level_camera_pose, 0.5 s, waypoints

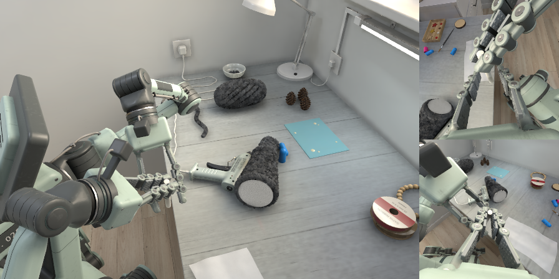R -100 433 394, 47 57 67, 70 23 -68, 9. L -104 489 409, 27 75 -61, -91 -1 -42, 43. Camera 718, -2 64 77, 100 4 0
R475608348547557567570523432009 L474622352527575439409499458043

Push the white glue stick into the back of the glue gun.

R475608348547557567570523432000 L473618360527576442411498455043
